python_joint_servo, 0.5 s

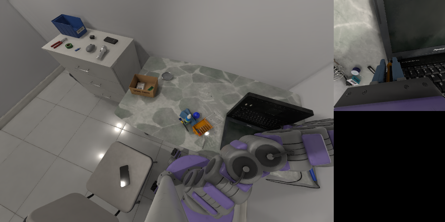R joints 5 21 23 11 -9 19 -56, 601 -346 59, 21 3 -98, -20 98 -1, 19. Torso joints 18. Base. Camera 25 173 797, 38 24 -89, 54 -84 0
arm.servo_j([0.087, 0.374, 0.398, 0.201, -0.162, 0.328, -0.970])
arm.gripper.move(0.019)
torso.move(0.018)
base.move(0.000, 0.000, 0.000)

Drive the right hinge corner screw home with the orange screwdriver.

arm.servo_j([0.207, 0.370, 0.331, 0.226, -0.083, 0.300, -1.756])
arm.gripper.move(0.000)
